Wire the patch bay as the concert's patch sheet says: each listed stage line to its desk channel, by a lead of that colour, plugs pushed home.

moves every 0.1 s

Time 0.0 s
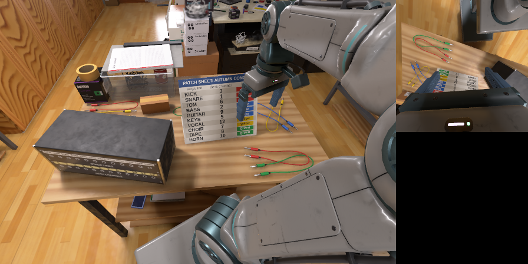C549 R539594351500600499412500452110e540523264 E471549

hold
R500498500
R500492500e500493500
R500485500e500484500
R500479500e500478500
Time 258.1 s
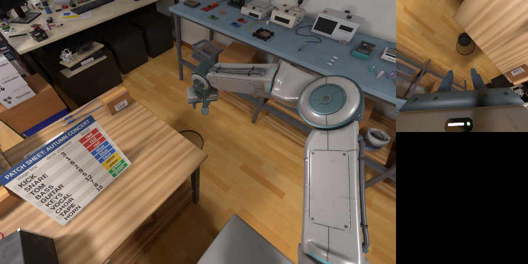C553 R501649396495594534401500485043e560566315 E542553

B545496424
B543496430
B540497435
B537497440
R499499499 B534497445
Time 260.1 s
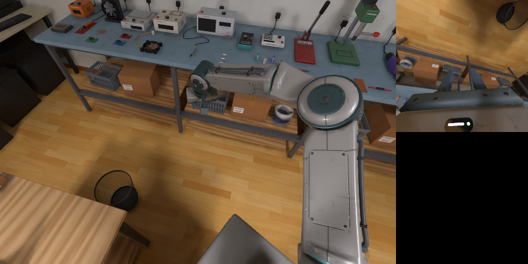C553 R500649396495594534401500485043e559566315 E542553

B534501545
R499500500500499500500 B538502551
B543503555
B547503556
B550504558
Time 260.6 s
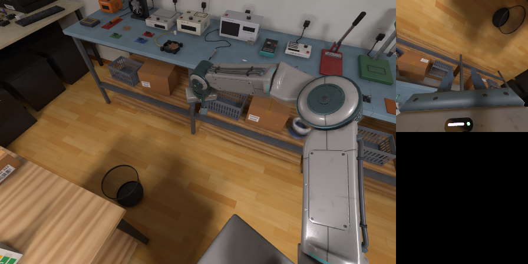C553 R499649396495594534401500485043e559566315 E542553

R500500500 B554504560
B557505563
B560505564
B563506566
B566506566
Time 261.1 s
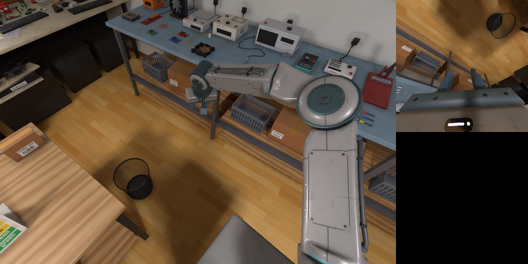C553 R499649396495594534401500485043e559566315 E542553

B568506567
B570506567
B572506569
R499500500 B574507570
B576507570
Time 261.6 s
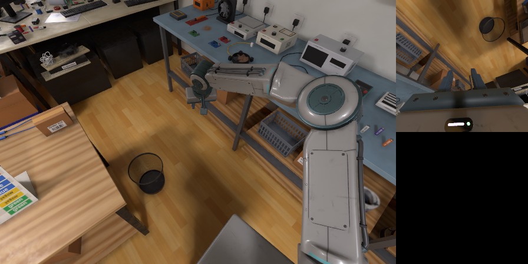C553 R499649396495594534401500485043e559566315 E542553

B576506571
B577506570
B577507573
B578507575
B577507573
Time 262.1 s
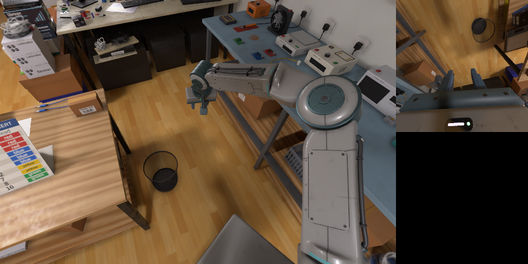C553 R499649396495594534401500485043e559566319 E542553

B577506571
B577506571
B576506571
B575506570
B573505567
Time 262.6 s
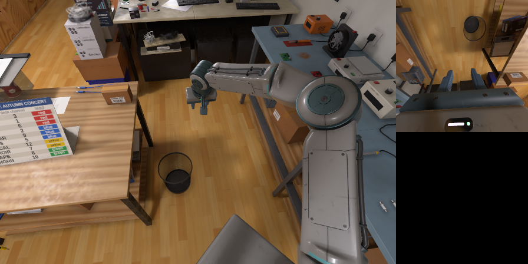C553 R499649396495594534401500485043e559566315 E542553

B571505565
B569505564
B568505563
R500500500 B565504559
B563503555
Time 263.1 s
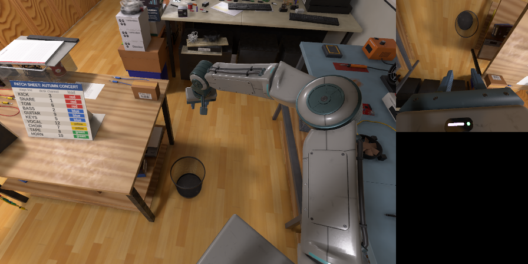C553 R499649396495594534401500485043e559566315 E542553

B560503553
B557503552
B553503549
B550502544
B546502540
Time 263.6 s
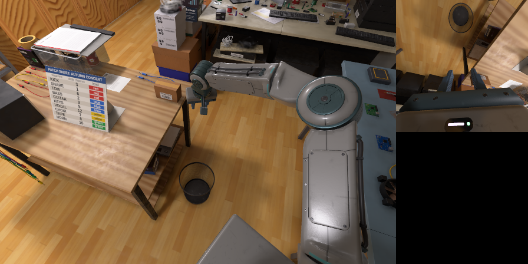C553 R499649396495594534401500485043e559566315 E542553

R501500500 B542501537
B539501534
B535501531
B531501528
B526500522
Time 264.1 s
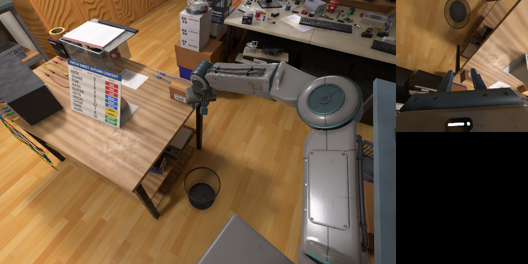C553 R499650396495594534401500485043e559566315 E542553

R500499499 B522500517
R502499500 B517500514
B513500512
B508500508
B504500505
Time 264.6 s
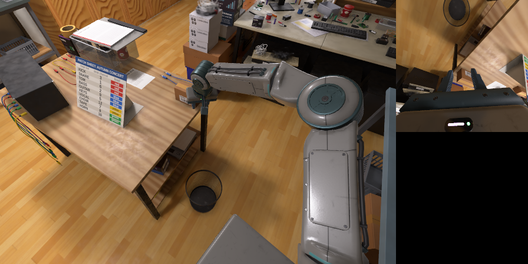C553 R500649396495594534401500485043e559566315 E542553

hold
hold
hold
hold
hold
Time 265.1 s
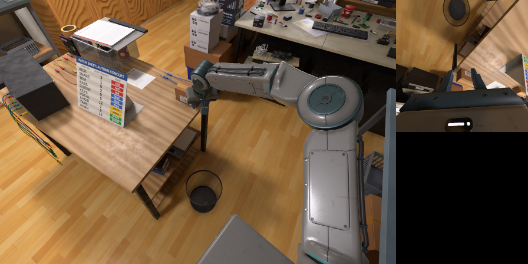C553 R500649396495594534401500485043e559566315 E542553

hold
hold
hold
B502500501
B508500506
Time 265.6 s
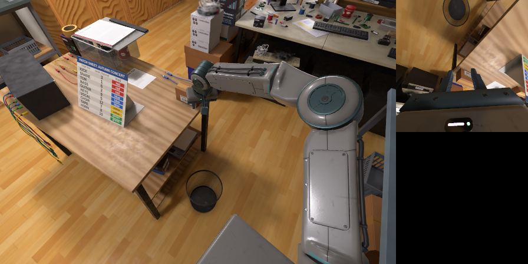C553 R500649396495594534401500485043e559566315 E542553

B515500511
B514500510
B508500503
B508500500
B515500502
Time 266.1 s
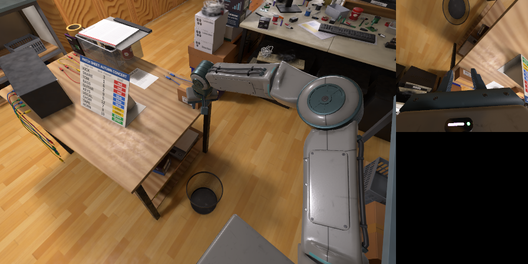C553 R500649396495594534401500485043e560566316 E542553

B525500505
B533500505
B541500506
B548500508
B555500510
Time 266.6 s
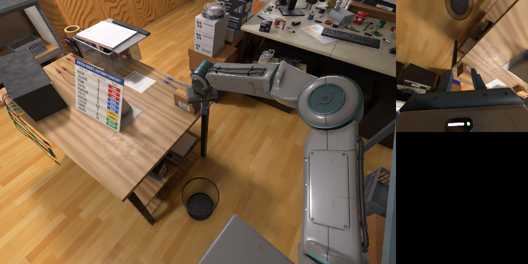C553 R500649396495594534401500485043e559566315 E542553

B560500512
B565501513
B568501514
B571501514
B572501514
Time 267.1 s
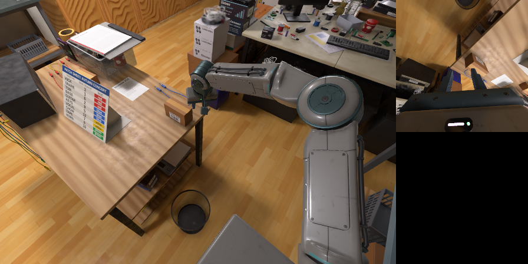C553 R500649396495594534401500485043e561566318 E542553

B573501515
B572501514
B570501513
B567501513
B564501513
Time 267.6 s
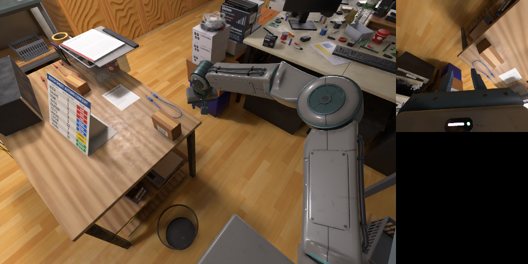C553 R500649396495594534401500485043e559566315 E542553

B559501512
B553500510
B546500508
B539500508
B532500508
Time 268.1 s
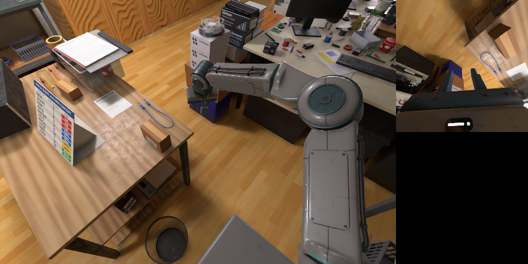C553 R500649396495594534401500485043e559566315 E542553

B523500505
B514500503
B506500502
B505500505
B511500511
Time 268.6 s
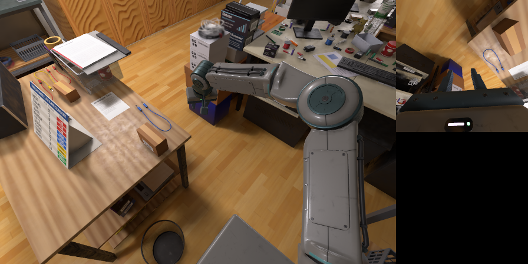C553 R500649396495594534401500485043e559566315 E542553

B520500518
B528501525
R500500500 B535501531
B542501537
B549502541
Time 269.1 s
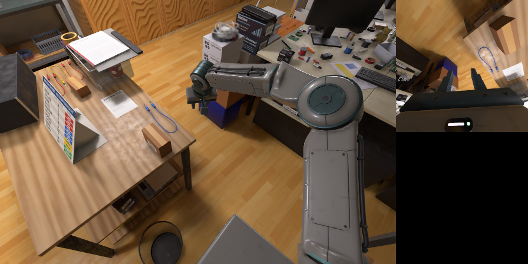C553 R500649396495594534401500485043e560566315 E542553

R500501501 B556502548
B561503552
B564503555
B568504559
B571504561
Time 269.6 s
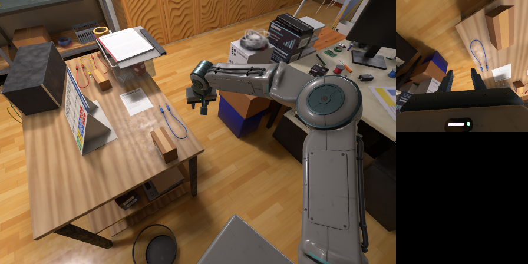C553 R499649396495594534401500485043e559566316 E542553

R500500500 B573504563
B573504563
B573505564
B571505563
B569504559
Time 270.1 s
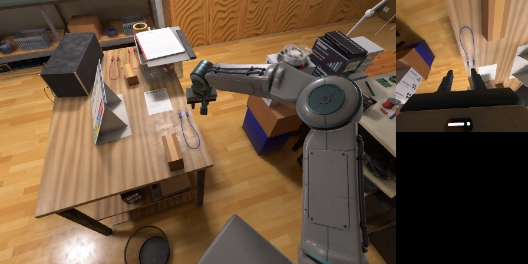C553 R499649396495594534401500485043e559566315 E542553

B567504555
B563504553
B558503550
B552503543
B546502538
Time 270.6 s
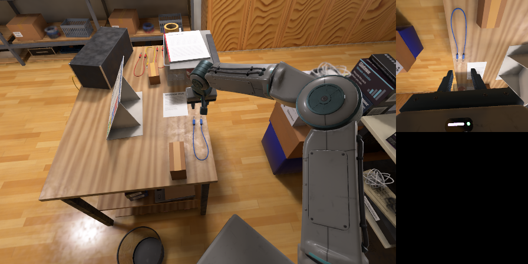C553 R499649396495594534401500485043e559566315 E542553

B539502533
R500500500 B532501526
B524501520
R501499500 B516501513
R501499499 B508501507
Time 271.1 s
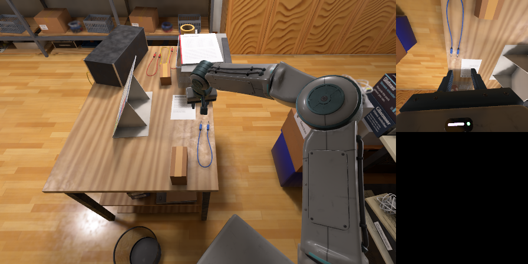C553 R499650396495594534401500485043e559566315 E542553

R501499499
hold
hold
hold
hold
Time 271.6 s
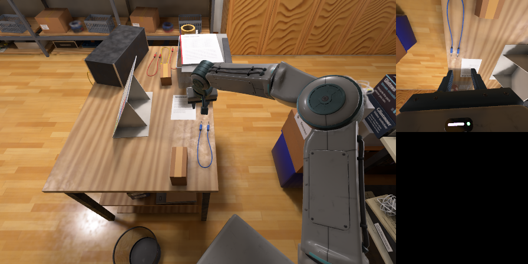C553 R500649396495594534401500485043e559566315 E542553

hold
hold
hold
hold
hold
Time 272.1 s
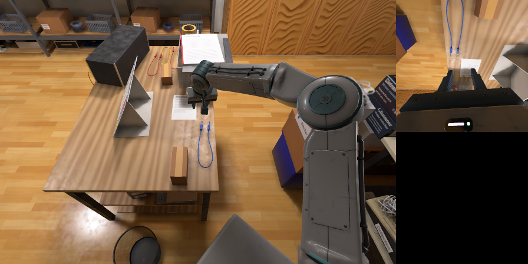C553 R500649396495594534401500485043e559566315 E542553

R501505504500502500500
R501511509501504500500
R502522518502507500500
R502531526503509500500
R504542532503512501500
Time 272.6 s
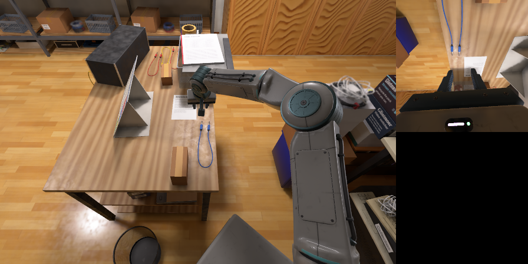C553 R501660405499593537400500496043e555572319 E542553

R504550534503513501500e479544518
R504556529503511500500e479548516
R503559523503508500500e479549514
R501561516502505500500e481549510
R501561511502503500500e484548507
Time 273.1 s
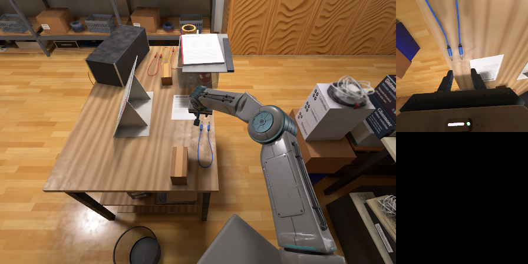C553 R502690417505592539401500512043e544597327 E542553

R501556506e486542504
R501548502501501500500e490538502
R500534501e492527499
R500521500e495516499
R500508500
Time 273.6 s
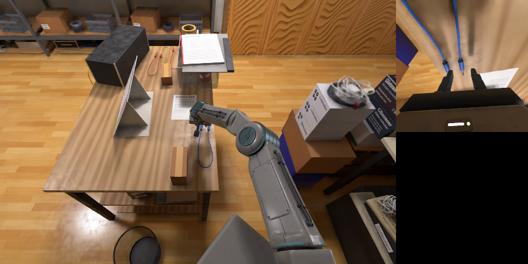C553 R503710418505591540401500513043e539614327 E542553

hold
R500500500
hold
R500500500500500500493
R500502499500499500500
R500505498
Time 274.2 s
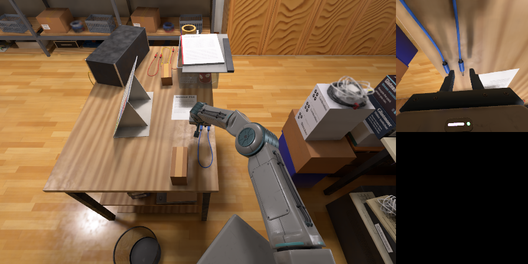C553 R503710418505591541401500512036e539615327 E542553

R501506498500499500494
R500505499500498500500
R500505499500498500500
R500505499
R501506499
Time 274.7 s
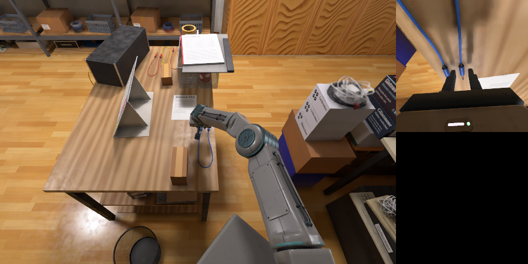C553 R503713418504591541400500510030e539617327 E542553

R500506500
R500506500
R500505500
R501504502
R501504504
